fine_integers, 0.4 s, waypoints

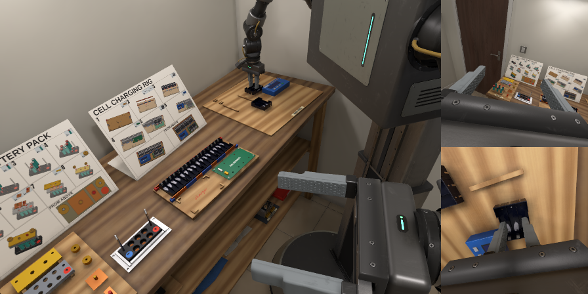R 134 -729 47, 0 0 -100, 52 -85 0, 29. L 433 399 505, 85 -52 -7, -52 -85 -5, 110. Base. Camera 504 573 759, -9 -77 -63, -97 20 -10
13405,-72937,4668,30217,8546,-18,2944,43288,39919,50494,19884,-6153,18811,11000,0,0,0

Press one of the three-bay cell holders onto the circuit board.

13327,-72942,2941,30210,8549,-11,2944,43287,39922,50492,19882,-6151,18814,11000,3,-2,3
